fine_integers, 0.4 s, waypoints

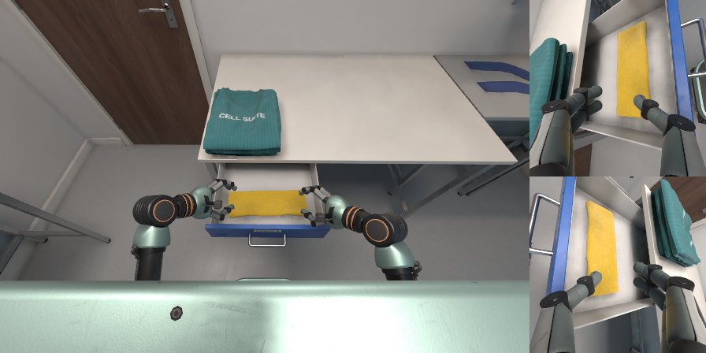R 386 -127 832, 55 57 -61, 74 0 67, 44, tips 0 -31 146, 12 30 147, -12 30 147. L 404 109 830, 47 -56 -68, -82 1 -57, 44, tips 0 31 146, 12 -29 147, -12 -30 147. Base. Head 0 58. Camera 120 0 1409, 53 0 -85, 0 -100 0
38590,-12745,83171,16911,21569,13478,4364,0,-3116,14576,1151,2952,14679,-1152,2966,14668,40382,10937,82961,-18128,22250,-12522,4361,0,3120,14585,1152,-2935,14696,-1151,-2967,14662,0,0,0,-8,10113

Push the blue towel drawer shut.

32647,-12170,82344,15070,20911,14855,4400,0,-3132,14575,1151,2971,14678,-1152,2961,14667,40373,10944,82966,-18129,22248,-12521,4341,0,3136,14585,1151,-2900,14689,-1151,-2964,14660,1,0,0,-14,10112
